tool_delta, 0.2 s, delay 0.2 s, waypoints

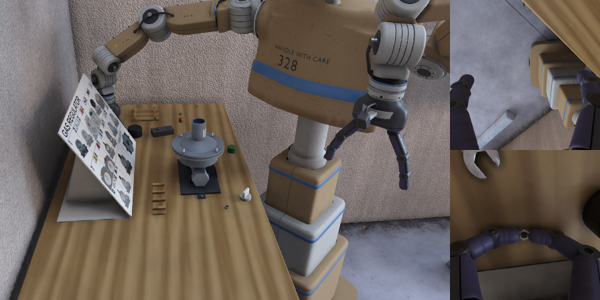R -386 717 1305, 0 100 0, 100 0 -6, 9, tips 0 -14 128, 0 11 129. L 289 393 647, 0 100 0, -78 0 63, 126, tips 0 75 146, 0 -74 147. Base. Camera 714, 3 49 87, 100 -5 0

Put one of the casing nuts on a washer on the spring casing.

R500500485500500500491t500503499i500494498 L500499500500500500500 B500499501
